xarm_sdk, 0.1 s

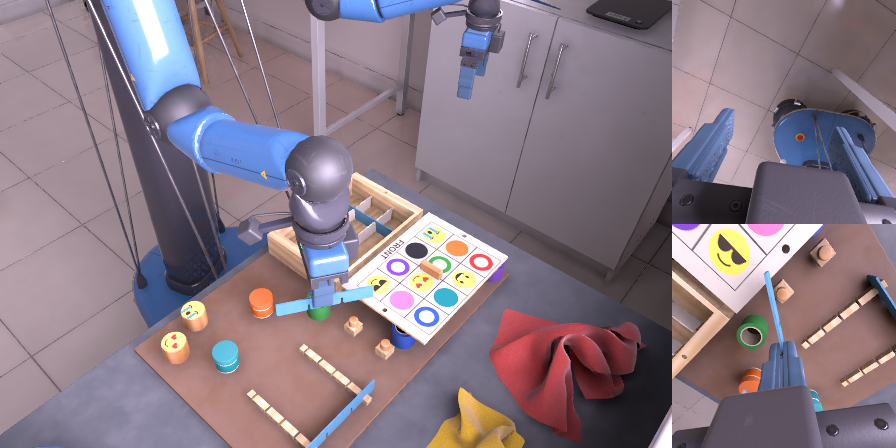R 457 -357 854, 0 0 -100, 65 -76 0, 1. L 481 300 855, 0 0 -100, 0 -100 0, 94. Base. Camera 702 -821 1490, -31 65 -69, 90 43 0
right.set_servo_cartesian([456.9, -356.7, 854.4, -179.9, 0.3, 40.4])
right.set_gripper_position(7)
left.set_servo_cartesian([480.5, 300.5, 855.1, -180.0, 0.0, 0.0])
left.set_gripper_position(850)
base.move(0.0, 0.0, 0.0)

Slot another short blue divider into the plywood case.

right.set_servo_cartesian([443.1, -307.0, 853.1, -180.0, 0.3, 25.4])
right.set_gripper_position(0)
left.set_servo_cartesian([480.7, 300.3, 855.1, -180.0, 0.0, 0.0])
base.move(0.0, -0.1, 0.0)
